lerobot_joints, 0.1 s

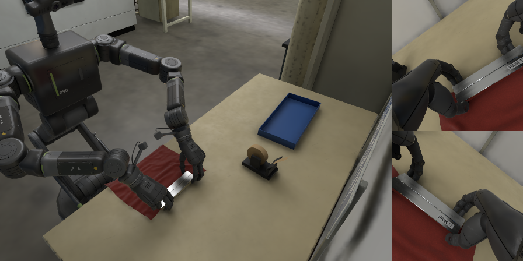R joints 81 25 -81 68 60 -50 42, 674 -82 817, 0 18 -98, 98 18 3, 45, tips 15 13 125, 23 75 126, 6 72 126, -10 43 56, -22 42 51. L joints 85 23 -88 69 57 -50 55, 674 67 820, 2 -17 -98, -100 9 -4, 45, tips 15 -16 125, 25 -76 126, 7 -75 126, -10 -43 56, -22 -41 50. Torso joints 223. Base. Camera 1103 -429 1592, -48 60 -64, 78 63 0
{"right_j1.pos": 81.2, "right_j2.pos": 24.8, "right_j3.pos": -81.1, "right_j4.pos": 68.4, "right_j5.pos": 59.9, "right_j6.pos": -50.0, "right_j7.pos": 42.0, "right_grip.pos": 47, "right_thumb_x.pos": 15.0, "right_thumb_y.pos": 13.2, "right_thumb_z.pos": 124.8, "right_index_x.pos": 23.3, "right_index_y.pos": 75.4, "right_index_z.pos": 125.6, "right_middle_x.pos": 5.6, "right_middle_y.pos": 71.6, "right_middle_z.pos": 126.1, "right_ring_x.pos": -10.0, "right_ring_y.pos": 43.2, "right_ring_z.pos": 55.9, "right_little_x.pos": -21.7, "right_little_y.pos": 41.6, "right_little_z.pos": 50.8, "left_j1.pos": 85.3, "left_j2.pos": 22.8, "left_j3.pos": -88.3, "left_j4.pos": 69.5, "left_j5.pos": 57.0, "left_j6.pos": -50.4, "left_j7.pos": 54.8, "left_grip.pos": 47, "left_thumb_x.pos": 15.4, "left_thumb_y.pos": -15.8, "left_thumb_z.pos": 124.7, "left_index_x.pos": 24.7, "left_index_y.pos": -76.0, "left_index_z.pos": 125.7, "left_middle_x.pos": 6.6, "left_middle_y.pos": -74.8, "left_middle_z.pos": 125.6, "left_ring_x.pos": -10.1, "left_ring_y.pos": -43.2, "left_ring_z.pos": 55.8, "left_little_x.pos": -21.9, "left_little_y.pos": -41.5, "left_little_z.pos": 50.5, "t1.pos": 223.5, "forward.pos": 0.0, "left.pos": 0.0, "turn_left.pos": 0.0}

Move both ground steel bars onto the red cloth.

{"right_j1.pos": 82.0, "right_j2.pos": 24.9, "right_j3.pos": -81.1, "right_j4.pos": 68.9, "right_j5.pos": 60.5, "right_j6.pos": -50.7, "right_j7.pos": 42.0, "right_grip.pos": 60, "right_thumb_x.pos": 15.0, "right_thumb_y.pos": 10.0, "right_thumb_z.pos": 124.3, "right_index_x.pos": 23.3, "right_index_y.pos": 82.7, "right_index_z.pos": 125.6, "right_middle_x.pos": 5.6, "right_middle_y.pos": 83.0, "right_middle_z.pos": 125.1, "right_ring_x.pos": -9.9, "right_ring_y.pos": 42.6, "right_ring_z.pos": 59.5, "right_little_x.pos": -21.3, "right_little_y.pos": 40.0, "right_little_z.pos": 53.9, "left_j1.pos": 85.9, "left_j2.pos": 22.9, "left_j3.pos": -88.0, "left_j4.pos": 69.8, "left_j5.pos": 57.5, "left_j6.pos": -51.0, "left_j7.pos": 54.6, "left_grip.pos": 58, "left_thumb_x.pos": 15.4, "left_thumb_y.pos": -10.8, "left_thumb_z.pos": 124.7, "left_index_x.pos": 24.7, "left_index_y.pos": -81.3, "left_index_z.pos": 125.7, "left_middle_x.pos": 6.6, "left_middle_y.pos": -81.5, "left_middle_z.pos": 125.6, "left_ring_x.pos": -10.0, "left_ring_y.pos": -41.5, "left_ring_z.pos": 59.8, "left_little_x.pos": -21.4, "left_little_y.pos": -39.9, "left_little_z.pos": 55.0, "t1.pos": 223.3, "forward.pos": 0.0, "left.pos": 0.1, "turn_left.pos": 0.0}
